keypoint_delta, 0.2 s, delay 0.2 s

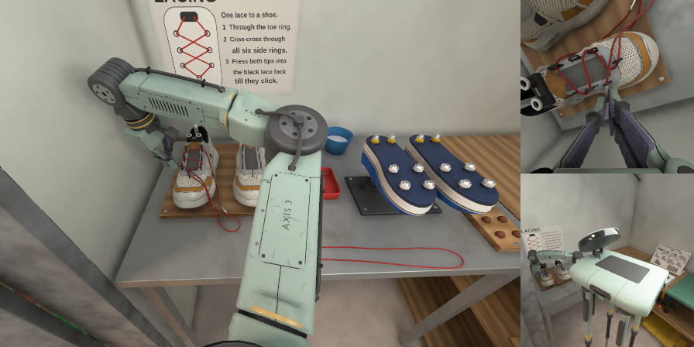R -249 400 509, 12 96 24, -39 26 -88, 4. Base. Head -17 41. Camera 516, 0 66 75, 100 0 0

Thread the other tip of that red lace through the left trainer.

R514494475443507487472502493 B500500500
